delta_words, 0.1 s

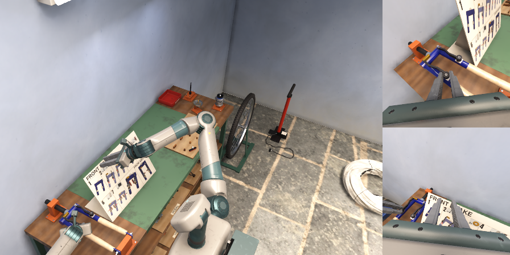R -357 1247 1136, -82 56 14, 17 0 99, 32. L -451 1451 897, -15 74 65, 96 -3 26, 20. Base. Camera 1568, 4 66 75, 100 -6 0

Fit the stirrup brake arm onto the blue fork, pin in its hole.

R right 0 L near 1 tipaway 0 open 12 B500500500
